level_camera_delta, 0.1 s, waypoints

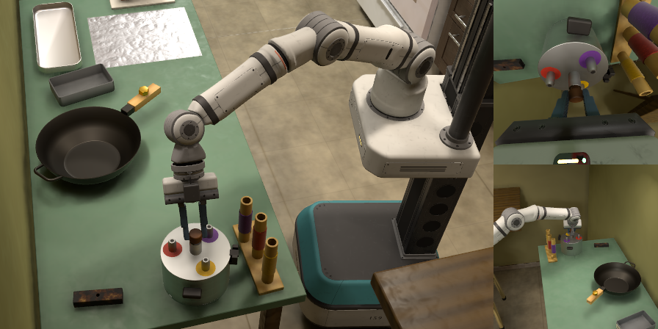R -58 1087 830, 12 81 -57, 98 -3 17, 26. Camera 1250, 3 72 69, 100 -5 0

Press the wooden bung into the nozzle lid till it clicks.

R500510500501500500474
